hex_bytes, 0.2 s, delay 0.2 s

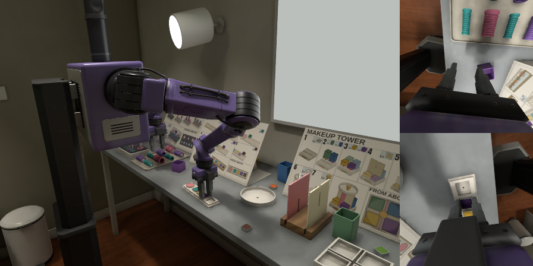R 3 542 973, 0 100 0, -84 0 -54, 27. L -234 438 1277, 0 100 0, 84 0 55, 44. Base. Camera 570, -1 28 96, 100 4 0

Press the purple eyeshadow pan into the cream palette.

8007FD838800800800FFF800800800800800800884800800800
